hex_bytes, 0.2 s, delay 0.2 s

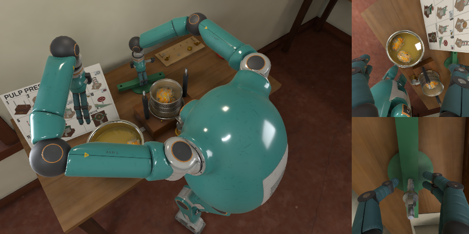R -168 1047 954, 0 100 0, 39 0 -92, 50, tips 0 -33 145, 12 34 146, -12 33 146. L -298 727 554, -1 100 0, -11 0 99, 126, tips 0 88 137, 12 -87 139, -12 -87 139. Base. Camera 1104, 2 83 56, 100 -2 0

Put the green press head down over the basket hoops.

800800800800800800933800800800800800800800800800800800800800800800000800800800800800800800800800800800800
